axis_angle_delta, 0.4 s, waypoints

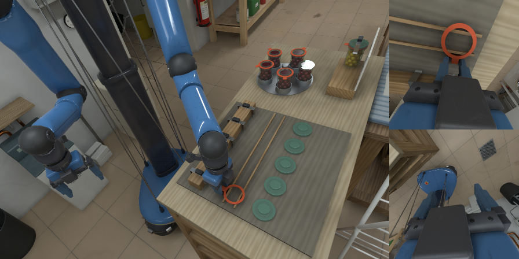R 315 -288 135, 0 0 -100, 0 -100 0, 94. L 533 82 25, 0 -1 -100, 41 -91 0, 27. Base. Camera 871 -75 719, -65 23 -73, 51 84 -19

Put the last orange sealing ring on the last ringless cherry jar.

right position: 0.0 0.0 0.0
left position: 0.0 0.0 0.0; gripper: 0.0
base: 0.0 0.0 0.0
